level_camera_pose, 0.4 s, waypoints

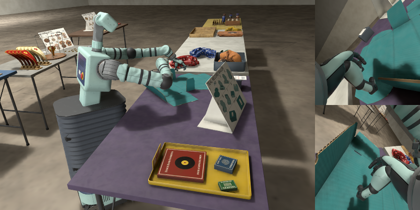R -24 658 1761, 0 100 -1, -14 1 99, 38, tips 13 5 96, 13 75 97, 5 37 63. L 151 630 1941, 15 99 -7, -90 17 39, 28, tips 13 -11 90, 13 -67 91, 5 -37 62. Base. Camera 698, -3 43 90, 100 6 0
R494664690500600499486501599038t500500500i500500500m500500500 L538658735515599493410517539028t500500500i500500500m500500500 B500500500

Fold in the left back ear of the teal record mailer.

R488673695500600500485500599038 L538658736515599494410517539028i499500500m500501500
